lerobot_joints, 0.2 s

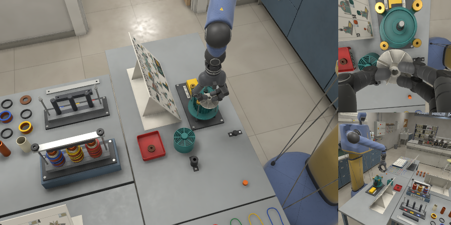R joints 103 45 -119 117 -68 0 -13, 651 -254 254, -2 1 -100, -99 13 2, 11, tips 0 -18 158, 15 15 160, -15 15 160. Torso joints 893. Base. Camera 1033 484 1357, -15 -54 -83, -96 27 0
{"j1.pos": 103.1, "j2.pos": 45.1, "j3.pos": -119.5, "j4.pos": 117.4, "j5.pos": -68.1, "j6.pos": 0.2, "j7.pos": -12.6, "grip.pos": 7, "thumb_x.pos": 0.0, "thumb_y.pos": -18.4, "thumb_z.pos": 158.5, "index_x.pos": 15.2, "index_y.pos": 14.7, "index_z.pos": 160.0, "middle_x.pos": -15.2, "middle_y.pos": 14.7, "middle_z.pos": 160.2, "t1.pos": 893.0, "forward.pos": 0.0, "left.pos": 0.0, "turn_left.pos": 0.0}

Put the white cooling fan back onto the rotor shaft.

{"j1.pos": 105.5, "j2.pos": 50.3, "j3.pos": -119.6, "j4.pos": 118.8, "j5.pos": -70.5, "j6.pos": 1.6, "j7.pos": -15.5, "grip.pos": 0, "thumb_x.pos": 0.0, "thumb_y.pos": -14.6, "thumb_z.pos": 156.7, "index_x.pos": 15.2, "index_y.pos": 11.2, "index_z.pos": 158.3, "middle_x.pos": -15.2, "middle_y.pos": 11.0, "middle_z.pos": 158.4, "t1.pos": 892.7, "forward.pos": 0.0, "left.pos": 0.0, "turn_left.pos": 0.0}
